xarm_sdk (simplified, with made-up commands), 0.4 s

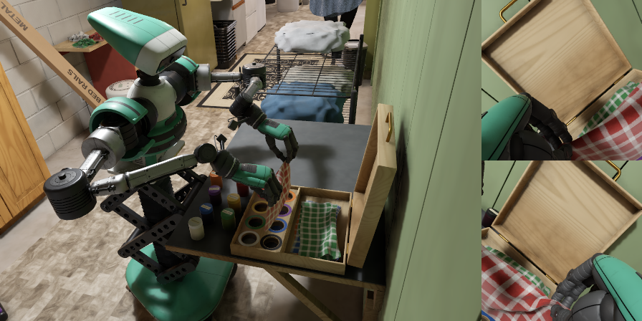R 523 -269 195, 28 8 -96, 94 16 29, 0, tips 16 43 123, 21 57 125, 4 57 125, -12 53 122, -28 54 109. L 531 -74 194, 28 -8 -96, -94 18 -29, 0, tips 15 -43 122, 21 -56 125, 4 -57 124, -13 -53 122, -28 -55 109. Base. Camera 721 -1034 837, -28 79 -55, 96 28 -8
right.set_servo_cartesian([523.2, -269.4, 194.9, 163.2, -1.9, 100.2])
right.set_gripper_position(0)
right.move_thumb(15.7, 42.6, 122.5)
right.move_index(20.7, 57.3, 125.0)
right.move_middle(4.4, 56.8, 124.8)
right.move_ring(-12.4, 52.6, 121.8)
right.move_little(-28.0, 54.1, 109.5)
left.set_servo_cartesian([531.0, -73.7, 194.1, -163.0, -1.5, -101.5])
left.set_gripper_position(0)
left.move_thumb(15.2, -42.6, 121.9)
left.move_index(20.7, -56.4, 124.7)
left.move_middle(4.1, -56.9, 124.2)
left.move_ring(-12.9, -53.3, 121.9)
left.move_little(-27.7, -55.4, 109.5)
base.move(0.0, 0.0, 0.0)

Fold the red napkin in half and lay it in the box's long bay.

right.set_servo_cartesian([528.0, -269.0, 170.9, 163.2, -1.9, 100.2])
right.set_gripper_position(3)
right.move_thumb(15.7, 47.4, 120.7)
right.move_index(20.4, 53.9, 123.7)
right.move_middle(4.5, 54.5, 123.9)
right.move_ring(-12.4, 53.0, 121.8)
right.move_little(-28.0, 54.0, 109.5)
left.set_servo_cartesian([535.3, -73.3, 168.9, -163.1, -1.5, -101.4])
left.move_thumb(15.6, -44.8, 120.9)
left.move_index(20.2, -53.6, 123.8)
left.move_middle(4.1, -57.1, 124.1)
left.move_ring(-12.9, -53.7, 121.9)
